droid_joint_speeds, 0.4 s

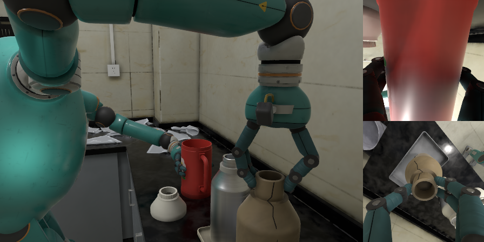R joints 95 124 -95 89 108 -83 -134, 274 -657 294, 0 0 -100, -45 89 0, 35, tips 0 -26 144, 12 26 146, -12 27 146. L joints 62 10 -55 47 -41 48 -14, 488 -194 97, -6 -98 -17, 100 -6 0, 103, tips 0 60 146, 12 -60 147, -12 -59 147. Torso joints 464. Base. Camera -47 -880 471, 55 81 -22, 83 -56 0

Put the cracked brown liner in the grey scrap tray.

[-0.11, -0.06, -0.22, 0.04, 0.06, 0.34, -0.02, 0.84, 0.000, 0.000, 0.000, 0.000, 0.000, 0.000, 0.000, 0.000, 0.000, 0.00, 0.00, 0.00, 0.00, 0.00, 0.00, 0.00, 0.30, 0.000, 0.000, 0.000, 0.000, 0.000, 0.000, 0.000, 0.000, 0.000, 0.000, 0.000, 0.000, 0.000]
